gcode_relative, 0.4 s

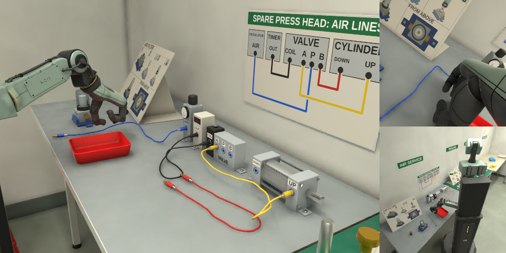R 167 371 53, -15 7 -99, 66 75 -5, 10, tips 22 36 129, 24 77 130, 8 53 90, -13 48 80. Base. Camera 741 -623 455, -26 90 -34, 96 28 0

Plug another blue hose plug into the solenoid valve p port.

G91 G1 X-71.3 Y-11.3 Z-2.6 A0.2 B-2.4 C32.8 S9.4
